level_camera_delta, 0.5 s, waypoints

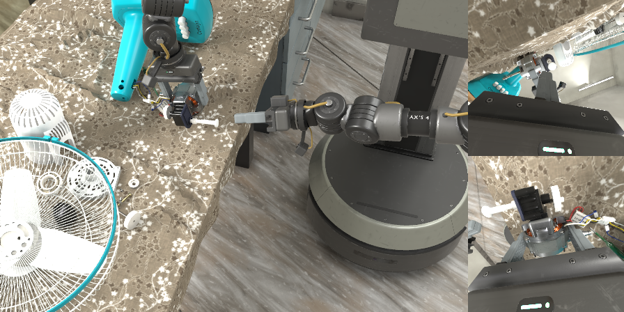R -129 1102 1039, 22 97 -7, -93 23 28, 78. L -4 1087 962, -96 23 15, -26 -58 -77, 0. Camera 1160, -1 79 62, 100 2 0

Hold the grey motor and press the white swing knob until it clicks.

R504497505501485500490 L501500501500500500500
